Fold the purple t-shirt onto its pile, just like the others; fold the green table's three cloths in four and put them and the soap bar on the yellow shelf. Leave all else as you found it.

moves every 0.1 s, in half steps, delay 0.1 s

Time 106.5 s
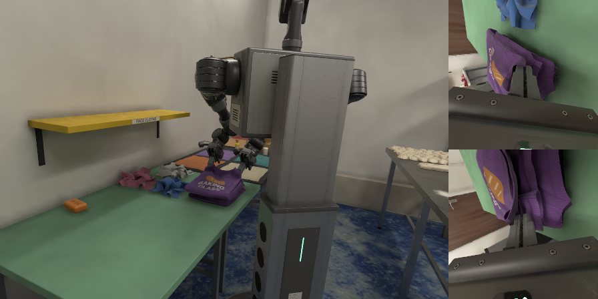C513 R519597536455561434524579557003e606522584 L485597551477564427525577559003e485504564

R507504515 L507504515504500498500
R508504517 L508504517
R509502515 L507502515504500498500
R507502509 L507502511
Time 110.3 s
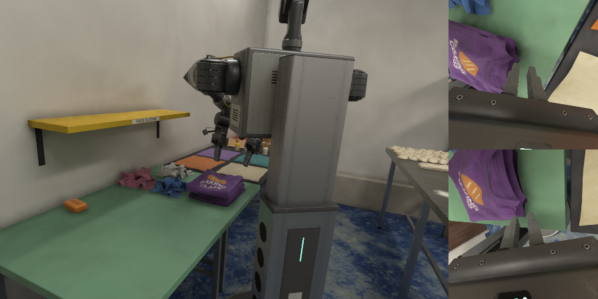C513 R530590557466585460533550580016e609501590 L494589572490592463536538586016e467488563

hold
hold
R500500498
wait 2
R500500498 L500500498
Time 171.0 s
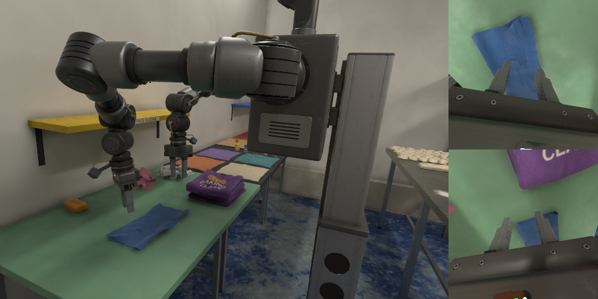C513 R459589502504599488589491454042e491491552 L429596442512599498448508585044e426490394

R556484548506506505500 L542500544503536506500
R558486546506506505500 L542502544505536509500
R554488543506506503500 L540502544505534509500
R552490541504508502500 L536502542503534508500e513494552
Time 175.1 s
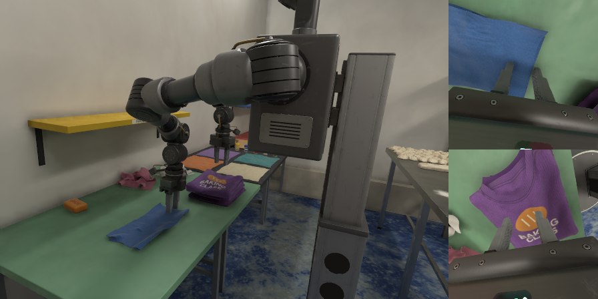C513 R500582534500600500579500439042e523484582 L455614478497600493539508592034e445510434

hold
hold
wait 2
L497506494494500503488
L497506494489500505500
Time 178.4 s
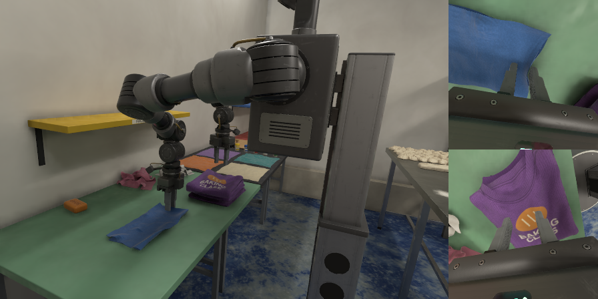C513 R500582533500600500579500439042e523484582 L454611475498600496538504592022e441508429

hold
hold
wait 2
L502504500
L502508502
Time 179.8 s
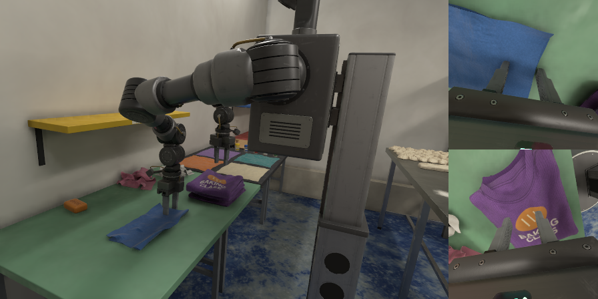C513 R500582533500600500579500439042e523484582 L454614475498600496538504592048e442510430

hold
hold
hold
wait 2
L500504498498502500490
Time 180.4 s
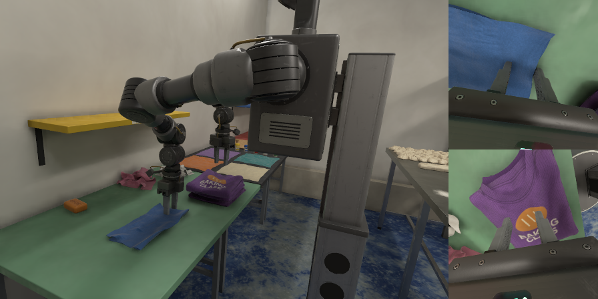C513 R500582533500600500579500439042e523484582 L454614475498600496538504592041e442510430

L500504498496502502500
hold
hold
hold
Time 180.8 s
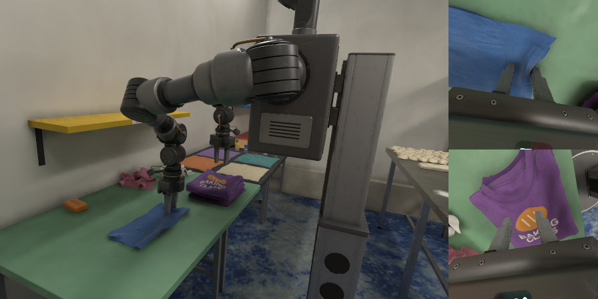C513 R500582534500600500579500439042e523484582 L454614476498600495539505592031e443510431

hold
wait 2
L498504496498500500490
hold
hold
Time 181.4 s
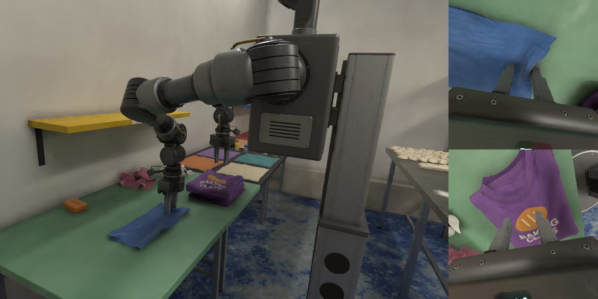C513 R500582534500600500579500439042e523484582 L454614476498600495539505592031e443510431

L500504498500500500497
hold
hold
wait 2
L500504500500500500491
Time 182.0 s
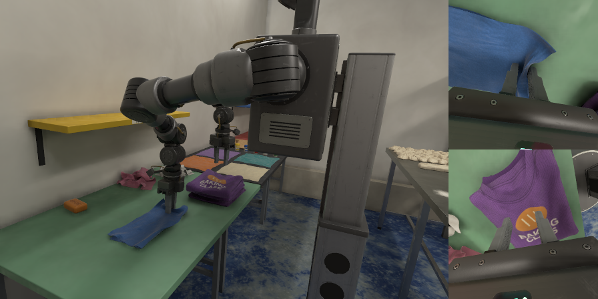C513 R500582533500600500579500439042e523484582 L454614475498600495539506592019e443510431

L500504500500500500491
L500504500500500500494
L500504500502500498494
hold
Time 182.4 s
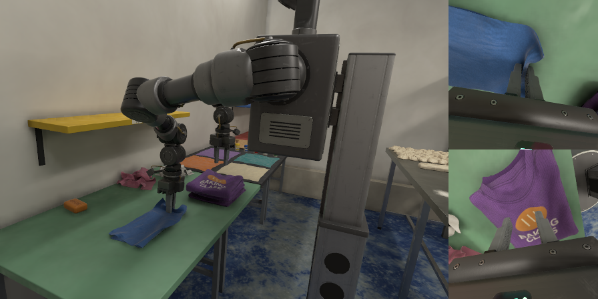C513 R500582533500600500579500439042e523484582 L454614475497600494539506592008e443510431

hold
L500506498500500500500
hold
hold
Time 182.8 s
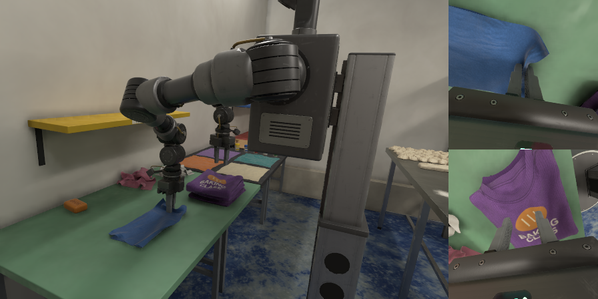C513 R500582533500600500579500439042e523484582 L454614475498600495539505592007e443510431

L498490498504500498500
L499476494511500495500
L493460487515500493500
L492450481517500492500
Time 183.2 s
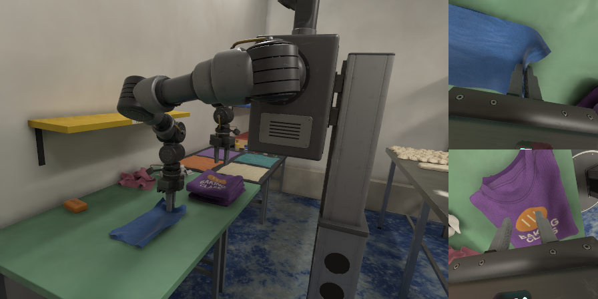C513 R500582534500600500579500439042e523484582 L454612475499600498539502592006e440509428

L488448475517500492500
L487452471515500493490
L485456466513500493500
L482462462513500493500
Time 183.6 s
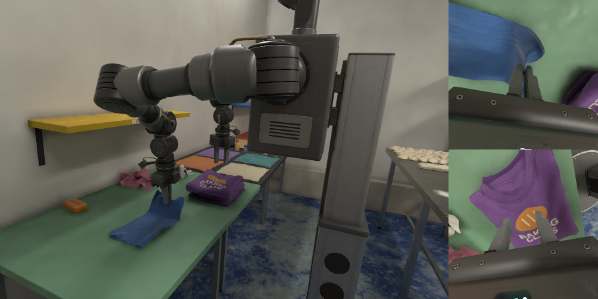C513 R500582533500600500579500439042e523484582 L452602470504599510539489592006e432502413

L480470456517500492500e474482411
L479478452519500492500
L479482450519500492500
R500500500 L479488450519500492500
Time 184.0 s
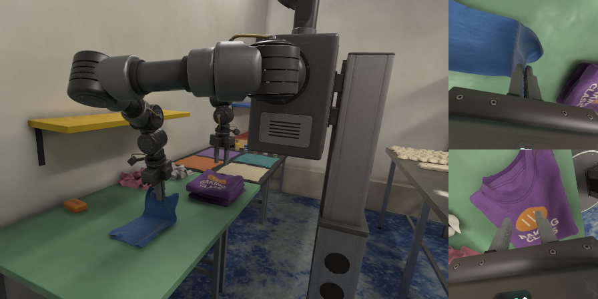C513 R500582534500600500579500439042e523484582 L448595461509597521538478590005e427498395

L479492452519500492500
L477498450521500490500
L477508450521500490500
L479516452521500492500
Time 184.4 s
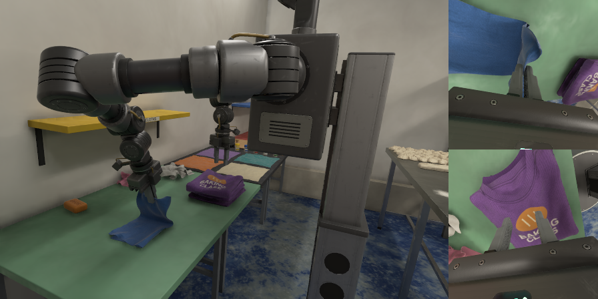C513 R500582534500600500579500439042e523484582 L443593451514593534536463585005e426500373

L483516464517500494500
L488514475513500495500
L495508487506498497500
hold
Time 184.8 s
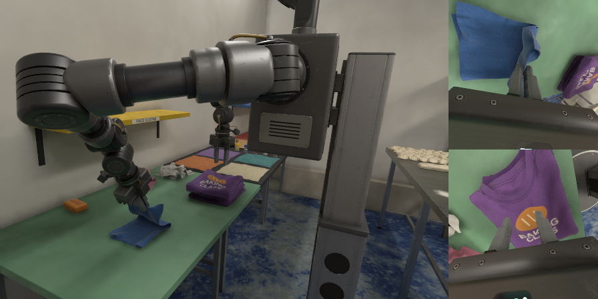C513 R500582533500600500579500439042e523484582 L440596443519587545534451580005e429505358

hold
L500500500
hold
L498502496502500498500
L495508489506500499500
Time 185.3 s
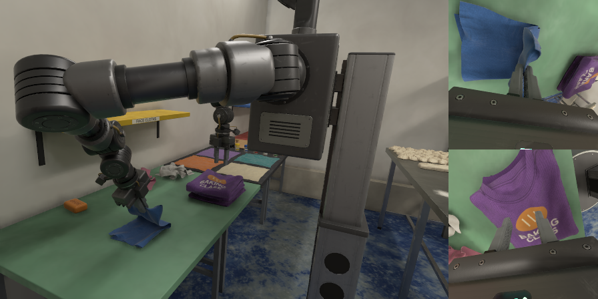C513 R500582534500600500579500439042e523484582 L440597442519587546533450580005e430505356

L492514481510500497500
L488520475513500493500
L487524473515500493500
L487528473515500493500
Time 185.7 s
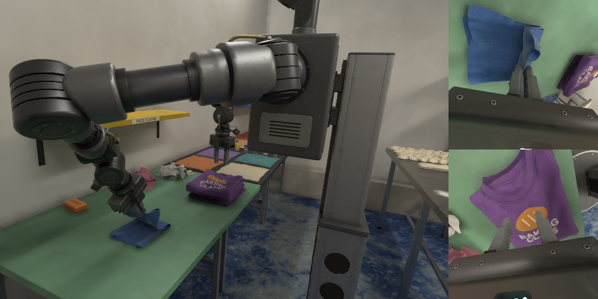C513 R500582534500600500579500439042e523484582 L438599439521583551532445577005e432508351

L488530477515500495500
L488532479513500495500
L492530483510500497500
L493524487508500497500
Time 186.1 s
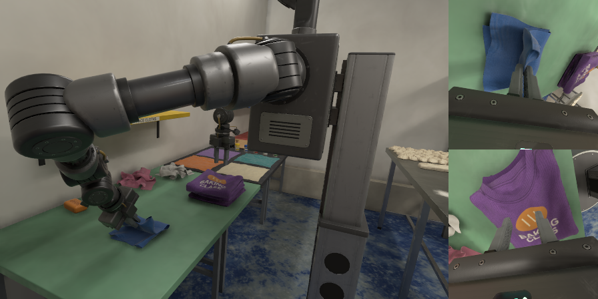C513 R500582534500600500579500439042e523484582 L435606434525577559530436571005e435513346

L497516492
hold
hold
hold
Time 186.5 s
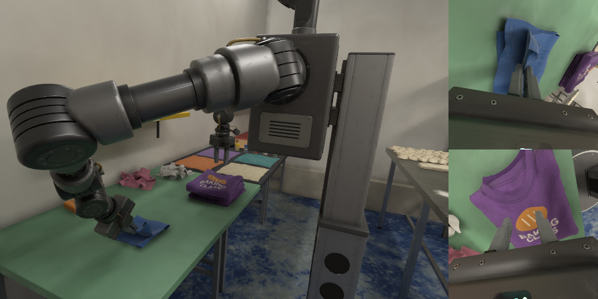C513 R500582533500600500579500439042e523484582 L434609432526574562529433568005e436516345

L500500500500500500519
hold
hold
hold
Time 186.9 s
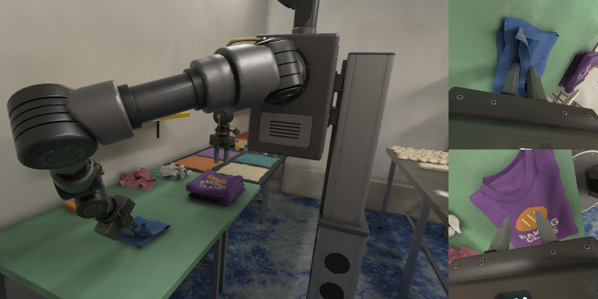C513 R500582534500600500579500439042e523484582 L434609432526574562529433569023e436516345

hold
hold
hold
hold
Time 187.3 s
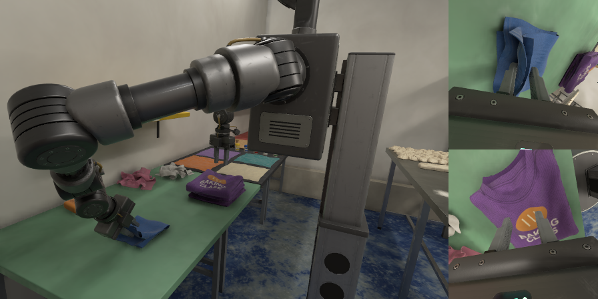C513 R500582534500600500579500439042e523484582 L434609432526574562529433569024e436516345

hold
hold
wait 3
L495496489e498490496
L490492477e499484488
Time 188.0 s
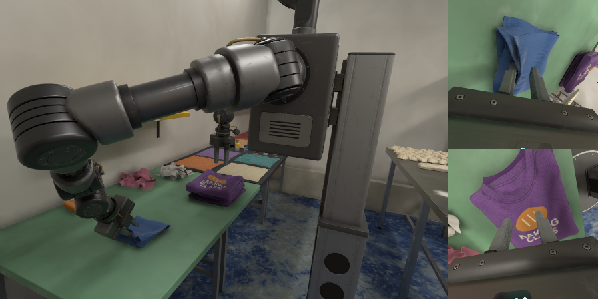C513 R500582534500600500579500439042e523484582 L434609432526574562529433569024e436516345

L485484466498500500500
L486478462496500502500
L483470464489500505500
L487464469483500506500
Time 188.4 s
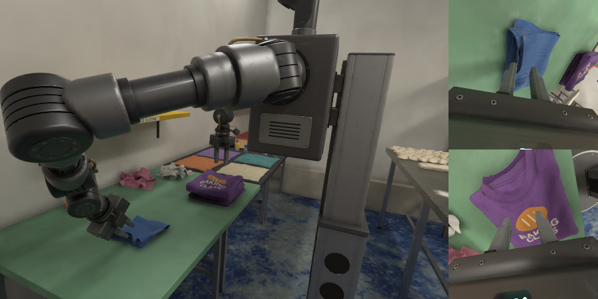C513 R500582534500600500579500439042e523484582 L432606426525575561529434569024e437512341

L492460483479500508500
L498464496475500510500
L505464511473500511500
L508464519473502511500
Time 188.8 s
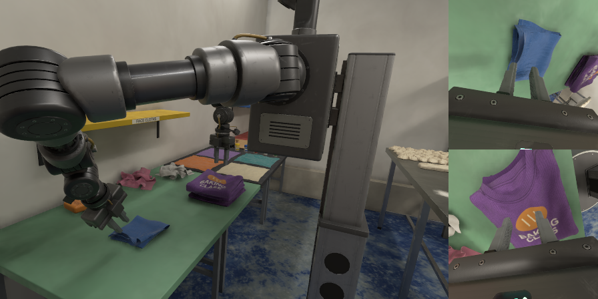C513 R500582533500600500579500439042e523484582 L430599422520584549532446578024e435503340

L508470519479502510500
L507478515485500507500
L503490506
hold
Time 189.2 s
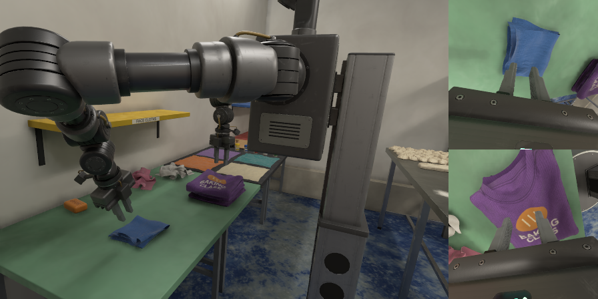C513 R500582534500600500579500439042e523484582 L432593425515592536536461585024e431497347

L500500500
hold
L502500500498500500500
L502500500
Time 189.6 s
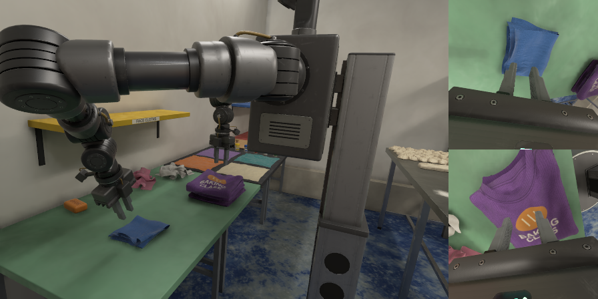C513 R500582533500600500579500439042e523484582 L431592425514593535536462585024e431497348

hold
L503500508498500502526
L508500521494500503500
L517502536485500507500
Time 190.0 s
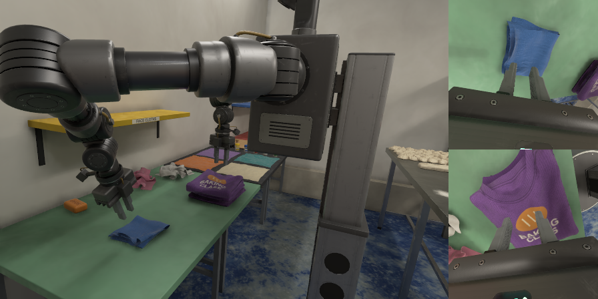C513 R500582533500600500579500439042e523484582 L432592426514593534536463586024e430496350

L523506550479500508500e477490596
L525512557475500510500e478492620
L525516557475500512500e485496629
L525524553475500512500e494502626
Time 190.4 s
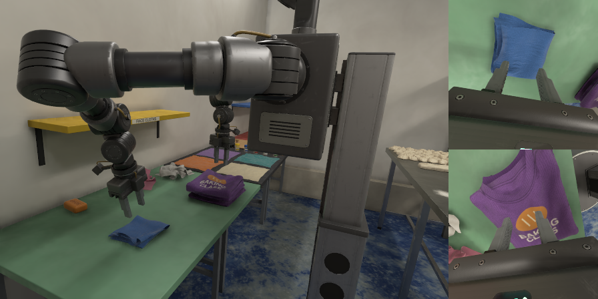C513 R500582534500600500579500439042e523484582 L436594435509597521538477590050e426495367

L524532546477500510500
L520542540479500508500
L515552534481500508500
L510552523483500508500
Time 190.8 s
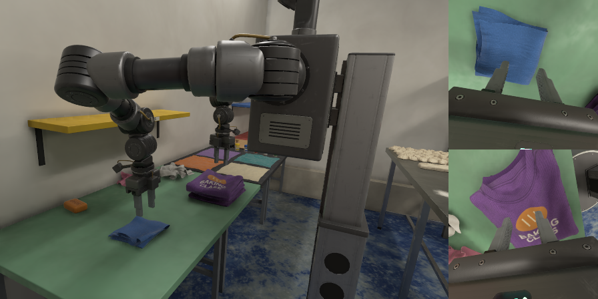C513 R500582534500600500579500439042e523484582 L441600445502600505539495592050e426498392

L507544513487500507500
L504526504
L502512500
hold
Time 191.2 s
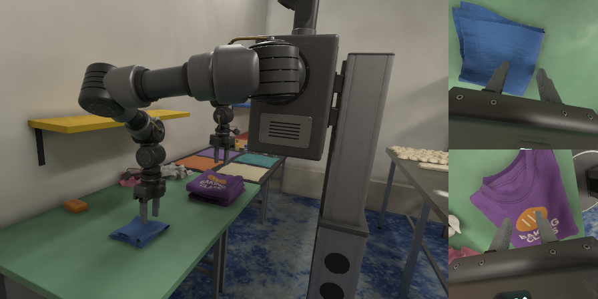C513 R500582534500600500579500439042e523484582 L442609449498600495538505592050e430504405

hold
hold
L502510504
L501520506
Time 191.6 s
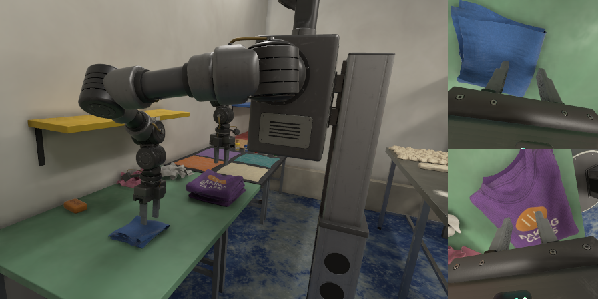C513 R500582534500600500579500439042e523484582 L442610449498600496539505592050e430505404

L502522504
L500514502
L500510500
L500508500
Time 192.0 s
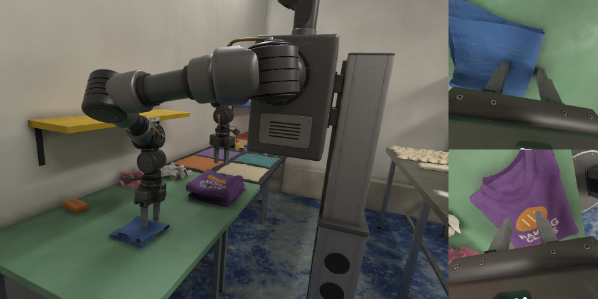C513 R500582534500600500579500439042e523484582 L442614450498600496539505592050e430507406

L502506500
hold
hold
L498504496498500500492
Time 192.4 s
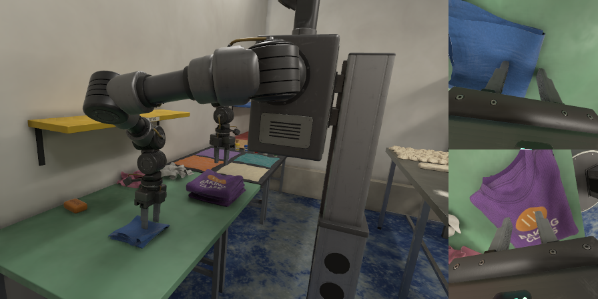C513 R500582534500600500579500439042e523484582 L442614450498600496538505592050e431508406

L499504492
hold
L498504496
hold
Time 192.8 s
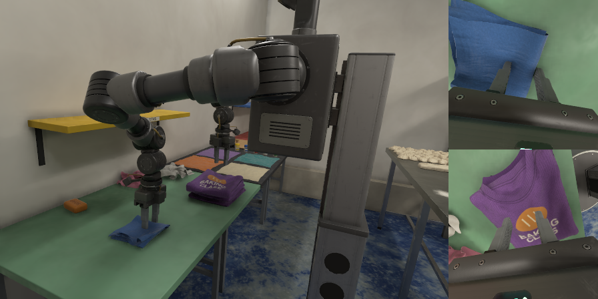C513 R500582534500600500579500439042e523484582 L442614449497600494539506592042e431508406

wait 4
L499504494498500500490
L497504490496500502500
hold
hold
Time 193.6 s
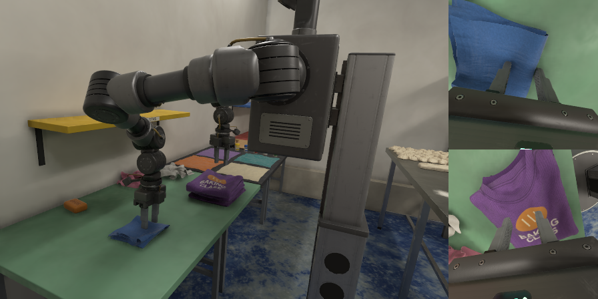C513 R500582534500600500579500439042e523484582 L442614448497600493539507592041e431508406

hold
hold
hold
hold
hold
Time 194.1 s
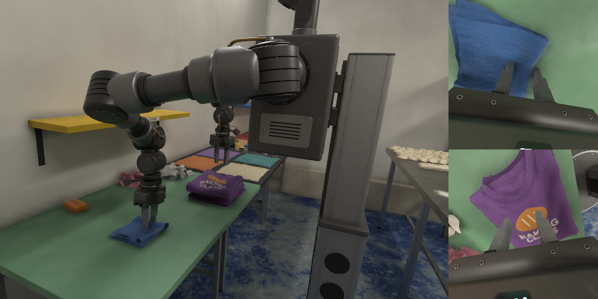C513 R500582534500600500579500439042e523484582 L442614448497600493538508592032e431508406

L497504492496500502490
L495504489494500503500
L495504489
hold
L499504494
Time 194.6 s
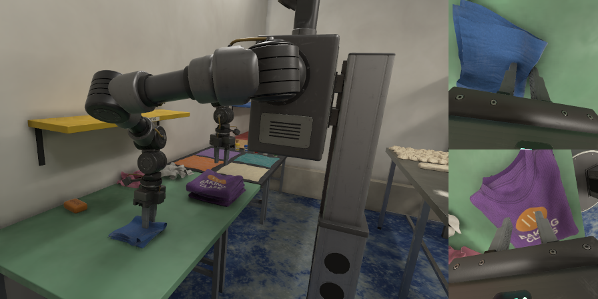C513 R500582534500600500579500439042e523484582 L441614447495599490538511592023e431508408

hold
hold
hold
hold
L499504494496500500490
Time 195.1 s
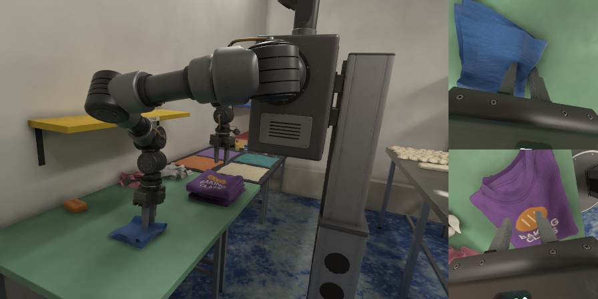C513 R500582534500600500579500439042e523484582 L441614447495599490538511592023e431508407

L497504490494500501500
hold
L499504494
L498504496
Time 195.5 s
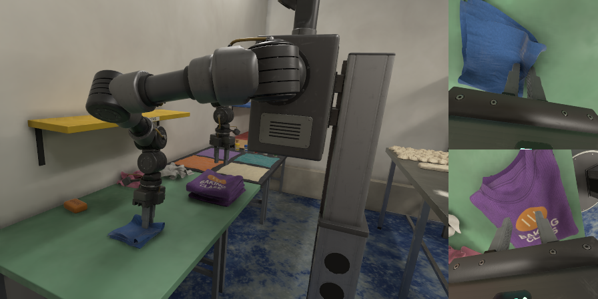C513 R500582534500600500579500439042e523484582 L441614446495599488538513591014e431508409

hold
hold
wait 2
L498504496498500500493
L499504494498500500493
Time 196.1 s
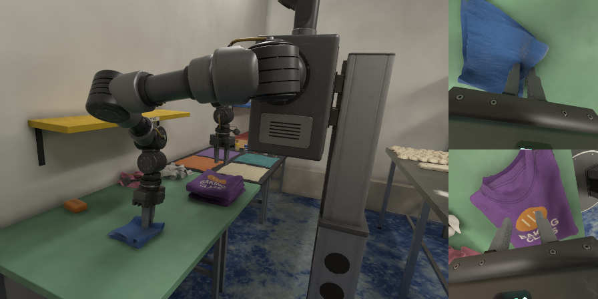C513 R500582534500600500579500439042e523484582 L441614446495599488538514591014e431508408

L499504494500500500493
L498504496500500500495
hold
hold
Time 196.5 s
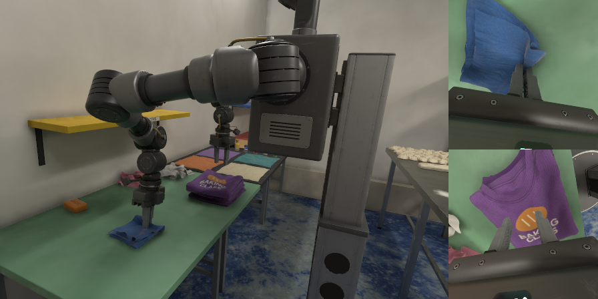C513 R500582533500600500579500439042e523484582 L440614445495599487538514591004e431507408

hold
hold
L498490496504500498490
L497474494508500497500
L495456489513500495500e481462452
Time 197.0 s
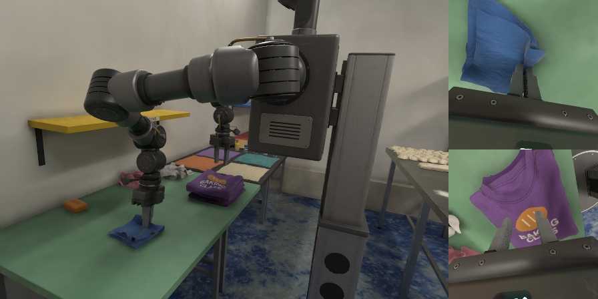C513 R500582534500600500579500439042e523484582 L440612445495599489538512592004e431507407

L495442487513500495500e481452450
L495438487511498495500e483452448
L493438487509496495500e487458450
L493438489506494497500e490458457
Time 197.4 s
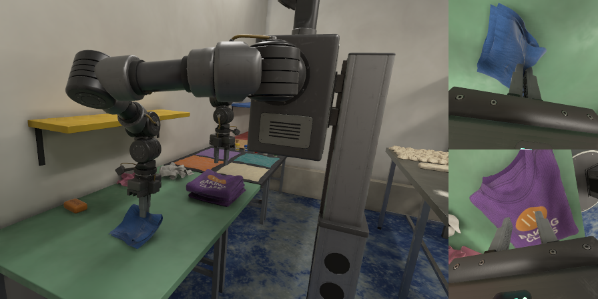C513 R500582533500600500579500439042e523484582 L439601442498600497538504592004e427498397

L495440493506490499500e493458467
L498446498504480500500e496462480
L499448506504472502500e499466490
L497450512504468504500e500464498
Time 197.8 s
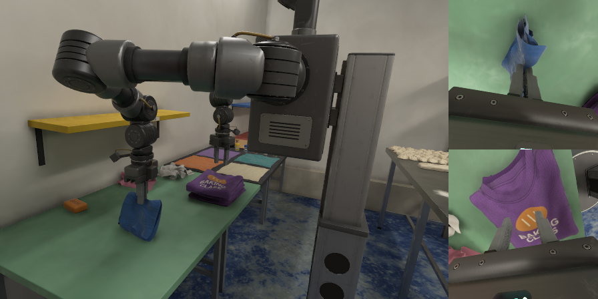C513 R500582533500600500579500439042e523484582 L438589441499600501528500596004e426490390

L499452514502468504500e501466506
L501460514502474504500
L501470512502482502500
L499486506500490500500
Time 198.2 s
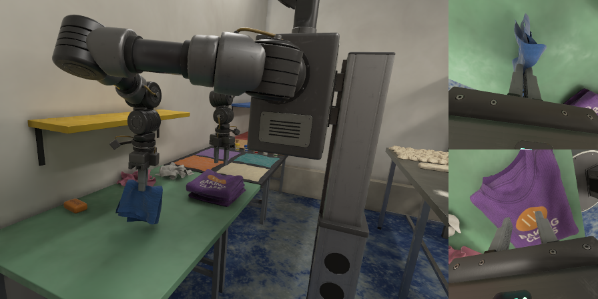C513 R500582534500600500579500439042e523484582 L438580444495600502508498600004e426483391

L500496502500496500500
L500500500
hold
hold
hold
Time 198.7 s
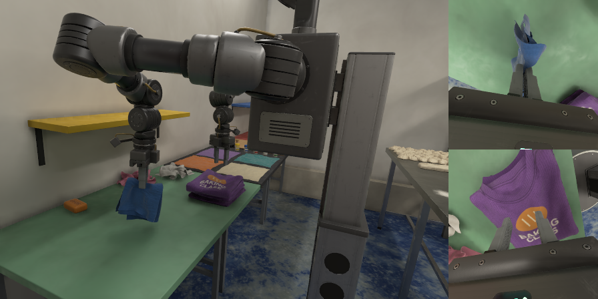C513 R500582534500600500579500439042e523484582 L438579444495600502505498600004e426482391

hold
hold
hold
L500486502500492502500
L499470506502482502500
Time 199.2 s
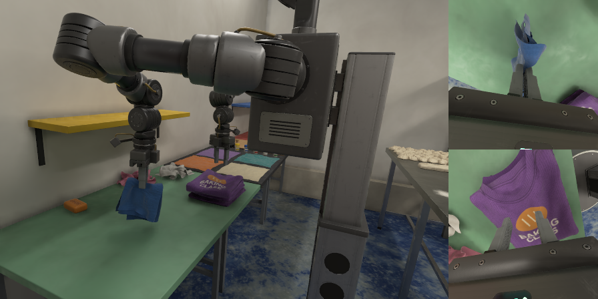C513 R500582534500600500579500439042e523484582 L438579444495600502505498600004e426482391

L499454510504474502500
L499446510504468504500
L497444510504466504500e509448507
L497442510504466504500e515436513
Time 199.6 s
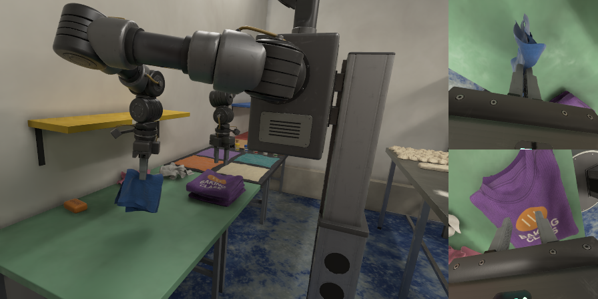C513 R500582534500600500579500439042e523484582 L438570446492600503488496599004e427477391

L497442510502466504500e515438511
L499442510502464504500e517438512
L499444508504464504500e519438510
L497444506504466504500e520442506
